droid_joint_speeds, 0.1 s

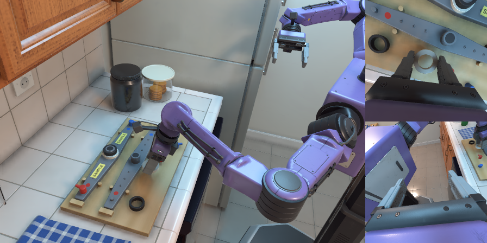R joints 151 51 49 123 29 -70 116, 306 -26 312, -40 80 -44, 90 44 -1, 94. L joints 132 91 49 107 47 92 22, 488 510 75, 30 18 -94, 53 -85 0, 52. Torso joints 769. Camera 46 1003 742, 45 -66 -60, -79 -60 8

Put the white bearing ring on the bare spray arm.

[0.00, 0.00, 0.00, 0.00, 0.00, 0.00, 0.00, 0.00, -0.25, -0.66, 0.04, -0.64, 0.58, -0.39, -0.07, 0.49, -0.001]
